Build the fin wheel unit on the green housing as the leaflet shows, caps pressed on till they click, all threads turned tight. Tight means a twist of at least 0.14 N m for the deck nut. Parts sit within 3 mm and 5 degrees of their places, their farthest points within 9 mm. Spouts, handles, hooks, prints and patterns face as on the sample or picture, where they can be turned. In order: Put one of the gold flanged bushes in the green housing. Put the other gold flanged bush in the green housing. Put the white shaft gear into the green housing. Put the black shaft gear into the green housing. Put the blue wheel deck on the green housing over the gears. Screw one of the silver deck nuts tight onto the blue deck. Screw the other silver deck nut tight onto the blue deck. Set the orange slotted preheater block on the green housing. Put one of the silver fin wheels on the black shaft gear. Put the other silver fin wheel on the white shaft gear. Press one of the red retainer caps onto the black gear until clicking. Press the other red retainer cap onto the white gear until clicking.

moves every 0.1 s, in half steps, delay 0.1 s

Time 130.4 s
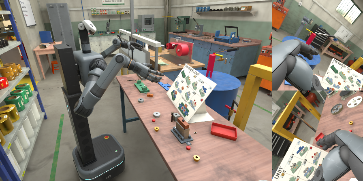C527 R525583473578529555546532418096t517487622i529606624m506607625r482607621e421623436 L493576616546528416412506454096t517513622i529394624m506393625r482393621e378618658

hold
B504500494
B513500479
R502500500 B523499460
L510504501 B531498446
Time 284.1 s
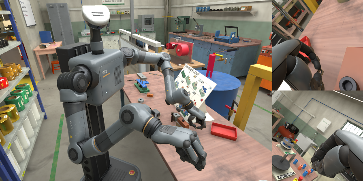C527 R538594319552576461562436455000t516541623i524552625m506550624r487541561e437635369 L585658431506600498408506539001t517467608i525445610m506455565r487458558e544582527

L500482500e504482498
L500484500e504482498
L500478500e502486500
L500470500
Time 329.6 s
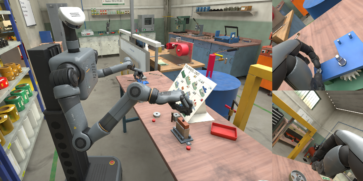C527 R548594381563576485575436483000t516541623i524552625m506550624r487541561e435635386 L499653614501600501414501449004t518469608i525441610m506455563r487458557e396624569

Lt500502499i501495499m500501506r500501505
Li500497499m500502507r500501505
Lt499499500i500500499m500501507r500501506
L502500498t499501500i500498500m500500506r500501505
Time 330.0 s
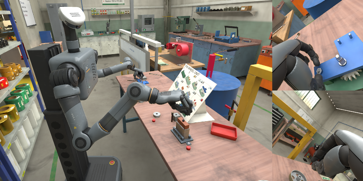C527 R548594381563576485575436483000t516541623i524552625m506550624r487541561e435635386 L499653614501600501414501449009t518472607i525436609m506457570r487459562e396624569

hold
L500496500r500500502
L500482500t500501500
L500466500
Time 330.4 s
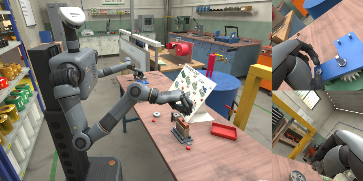C527 R548594381563576485575436483000t516541623i524552625m506550624r487541561e435635386 L499653614501600501414501449010t517472607i526434609m506457574r487460566e396624569

L500460500
L500464500
L500478500
hold
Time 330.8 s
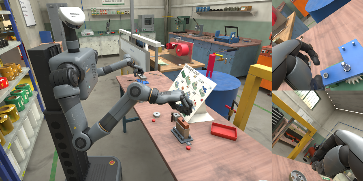C527 R548594381563576485575436483000t516541623i524552625m506550624r487541561e435635386 L499645614501600501414501449011t517473607i526434609m506457574r487460566e397622571

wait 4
Lt500503504i500496505
Lt499513513i501484514
Lt500524516i503470515
Lt501531510i503470508
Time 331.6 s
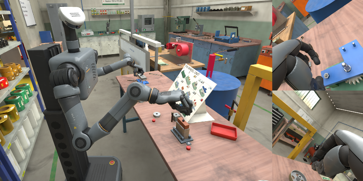C527 R548594381563576485575436483000t516541623i524552625m506550624r487541561e435635386 L499645614501600501414501449019t517477613i526428617m506457574r487460566e397622571

Lt501527502i502479500
hold
hold
hold
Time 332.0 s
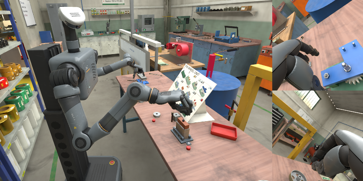C527 R548594381563576485575436483000t516541623i524552625m506550624r487541561e435635386 L499645614501600501414501449068t517510623i529396624m506457574r487460566e397622571

hold
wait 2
L510486501t500492502i500502501
L522472499t499486501i499508501
L539454491494494498500t500484501i499511501e539488523
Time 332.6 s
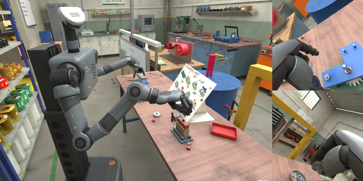C527 R548594381563576485575435483000t516541623i524552625m506550624r487541561e435635386 L501643614501600501414501449065t517508623i529397624m506457574r487460566e398622572

L550444479488486495500t500488500i499512500
R500500498 L553444461484478493500t500489500i499511500
L550452445482474493500t500494500i499511500
L545462435481474491500t500494500i499511500
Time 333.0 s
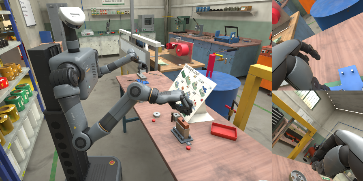C527 R548594381563576485575436483000t516541623i524552625m506550624r487541561e435635386 L511632607505600492421499439040t517491624i527412625m506457574r487460566e408621575

L537474428481474489500t500494500i500503500
L529486426483472487500t501481498i499514499m500500498r500500498
L523494425483472487500t500499500i500502500m500500501r500500501
L517502423483474485500t500493499i499511498m500499500r500500499
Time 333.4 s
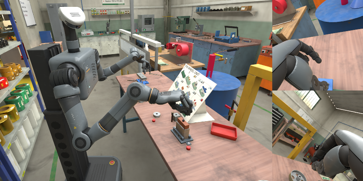C527 R548594380563576485575436483000t516541623i524552625m506550624r487541561e435635386 L519627591517597480435496424021t517479623i526425625m506456574r487460566e417625571

L513508421483474485500t499508500i500495500m500500501r500500501
L507516420485472485500
L503524420485472485500e485530449
L497534420485474483500i500498500e472530446
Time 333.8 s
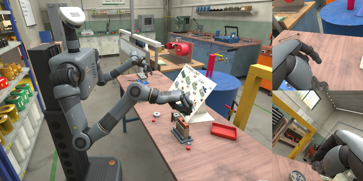C527 R548594380563576485575436483000t516541623i524552625m506550624r487541561e435635386 L522629574533591474451493413029t517485623i526422625m506456575r487460566e418632561

L489544421487474483500
L481556427489474483500
L475566432489476483500
L467572448491480485500
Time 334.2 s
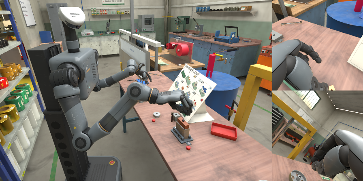C527 R548594380563576485575436483000t516541623i524552625m506550624r487541561e435635386 L520640558549583474468490406031t516486623i526421625m506456575r487460567e410638548

L464570464495484490500e425496453
L471558478496490494500e444492474
L481540489498494496500e462490497
L490520497e481492509
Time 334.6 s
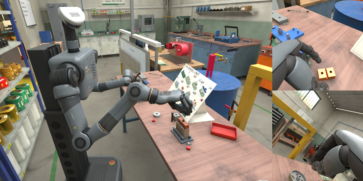C527 R548594380563576485575435483000t516541623i524552625m506550624r487541561e435635386 L514653550557579477477488403031t516486623i526421625m506456575r487460567e395639537

hold
hold
hold
L514506503
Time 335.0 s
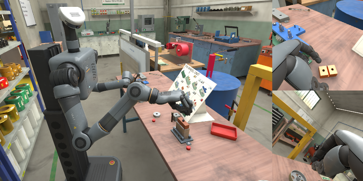C527 R548594380563576485575436483000t516541623i524552625m506550624r487541561e435635386 L513654550558578477478488403031t516486623i526421625m506456575r487460567e392638538

L530514508
L541522511
L541528511
L526534506
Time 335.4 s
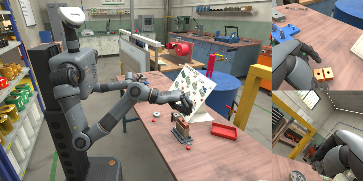C527 R548594380563576485575436483000t516541623i524552625m506550624r487541561e435635386 L520658552558578477478488403031t516486623i526421625m506456575r487460567e397639539

L508536503
L500530500
L498522500e496498504
hold
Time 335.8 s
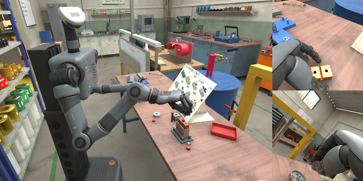C527 R548594380563576485575436483000t516541623i524552625m506550624r487541561e435635386 L522665552558578477478488403031t516486623i526421625m506456575r487460567e399640538

hold
L500500500
hold
Rt500502499 Lt501497500i500503500
Lt500491500i499508500
Lt500488500i499512500
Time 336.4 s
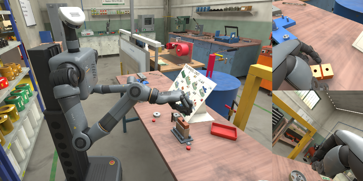C527 R548594380563576485575436483000t516541623i524552625m506550624r487541561e435635386 L522666552558578477478488403030t517486623i526422625m506456575r487460567e399639539

Ri500498500 Lt500489500i499511500
Lt500491500
Lt500501500i500503499
Lt502487496i499516494m500500498r500500498
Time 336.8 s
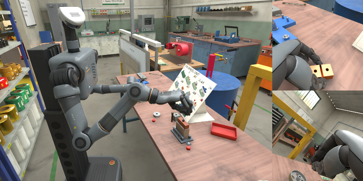C527 R548594380563576485575436483000t516541622i524552625m506550624r487541561e435635386 L522666553558578477478488403013t517474623i525433625m506456575r487460567e399639539

Ri500498499 Lt503473490i497529487m500500497r500500497
Rt501504500i500497499 Lt504465485i497534483m500500497
Lt505466486m500500497r500500497
Lt507465485i497535482m500500497r500500497
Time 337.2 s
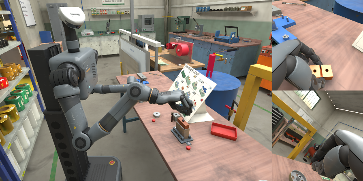C527 R548594380563576485575436483000t516541623i524552625m506550624r487541561e435635386 L522666552558578477478488403010t514472622i525435624m506456572r487460564e399639539

Lt509466486m500500497r500500497
Rt501503499 Lm500500497r500500497
Rt500502499i500498499r500500501
Lt510466486m500500497r500499497
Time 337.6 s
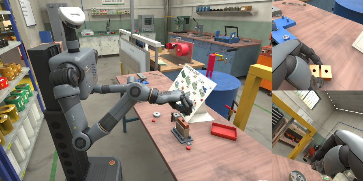C527 R548594380563576485575436483000t517541623i524552625m506550624r487541561e435635386 L522666553558578477478488403009t512471622i525435624m506456568r487460560e399639539

hold
Rt501503499 L500500500
Ri500497499 L500486500t511466485m500499498r500499499
L500468500
L502442504500502498500
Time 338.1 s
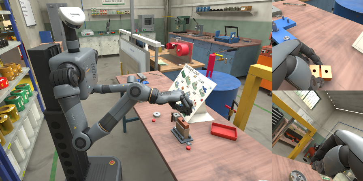C527 R548594381563576485575436483000t517541623i524552625m506550624r487542562e435635386 L522664553558578477478488403009t512472622i525436624m506456564r487458557e399639539

L499422510500506500500e512498523
Rr500500499 L497408522500514500500e515492539
L496408534500520500500e513488549
L495414550500526500500e510482559
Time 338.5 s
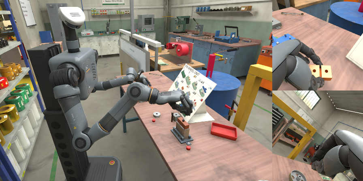C527 R548594380563576485575436483000t517541623i524552625m506550624r487542561e435635386 L521647556556578473471488405010t513472622i525435624m506455564r487458557e402639544

L494424562500530500500t512466485r500499499e506474565
L493438568500534500500
L493452570500534500500
L493468572500534500500
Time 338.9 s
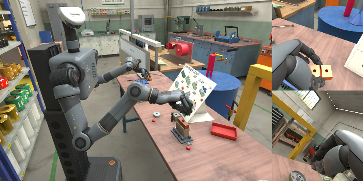C527 R548594381563576485575436483000t517541623i524552625m506550624r487541561e435635386 L520632569548578461450488414010t514472622i525435624m506455564r486457556e403634557

L493480572500534500500
L493494572500536500500
L493504572500534500500
Ri500498499 L493518570498534500500
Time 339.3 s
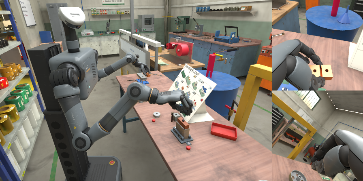C527 R548594381563576485575436483000t517541623i524552625m506550624r487541561e435635386 L518629584536579450429488430010t515472622i525435624m506455564r486457556e403627567

L494530564498534500500
L494546554500532500500
Rt500502499 L497556542502526498500
L498550524502518498500
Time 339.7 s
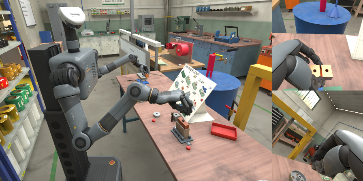C527 R548594381563576485575436483000t517541623i524553625m506550624r487541561e435635386 L517637597523578442415487450010t515472623i525435624m506455564r486457556e406622574

L497538510500510500500
L498518502
hold
L500498498t511465484
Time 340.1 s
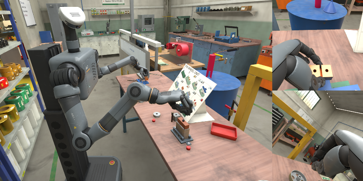C527 R548594381563576485575436483000t516541623i524553625m506550624r487541561e435635386 L516644599519578441411488455010t515472623i525435624m506455564r486457556e408622574

Ri500497499
hold
Rt501503499 L498502500502492502500
L498504498502484502500
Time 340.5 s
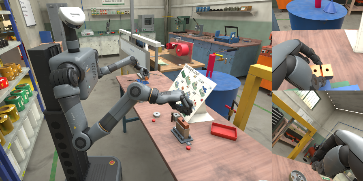C527 R548594381563576485575436483000t516541623i524552625m506550624r487541561e435635386 L516644599519578441412488455011t517472623i525435624m506455564r486457556e408622574

L498506498500486502500
L498506498
L500508500500498500500
L500508500
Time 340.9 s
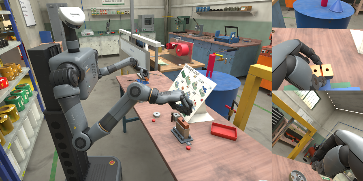C527 R548594380563576485575436483000t517541623i524552625m506550624r487541561e435635386 L516646599523579443416487448011t518472623i525435624m506455564r486457556e406623573

L498510500
L498510500
L498508500
L500506498
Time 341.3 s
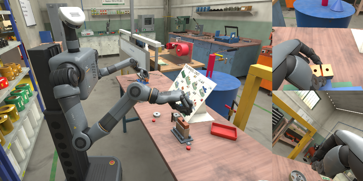C527 R548594380563576485575435483000t517541623i524552625m506550624r487541561e435635386 L516648599524579443416487447011t518472623i525435624m506455564r486457556e406623572

hold
hold
L502506500500498502500
L502506500500494502500t507465485
L500504500500494500500
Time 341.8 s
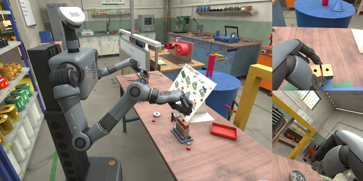C527 R547594380563576485575435483000t517541623i524552625m506550624r487541561e435635386 L516648599524579443416487447011t518473623i525435624m506455564r486457556e406623572

L498506500
L498506500500504500500
L498504498500510500500
R500500502 L500504496500510502500
